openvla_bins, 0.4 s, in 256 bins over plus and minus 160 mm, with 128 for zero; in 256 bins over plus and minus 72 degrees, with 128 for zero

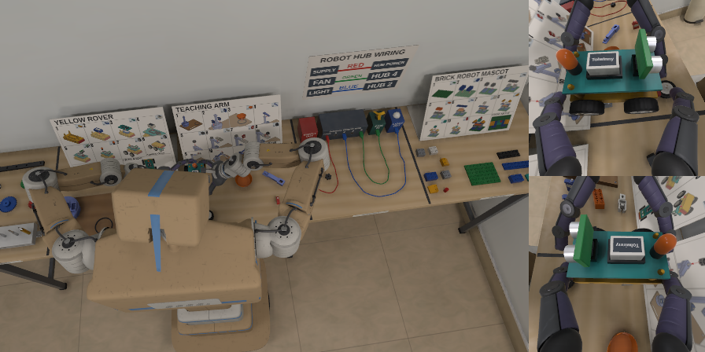R -242 14 1435, -68 22 70, -6 -97 25, 125, tips 0 -74 146, 0 68 147. L -282 20 1436, 76 10 64, 7 97 -23, 126, tips 0 85 140, 0 -83 141. Base. Camera 1437, 1 -42 -91

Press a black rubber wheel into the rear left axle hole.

128 128 128 128 128 128 224 128 128 128 128 128 128 130 129 130 128 128 128 255 128 128 128 128 128 128 128 128 128
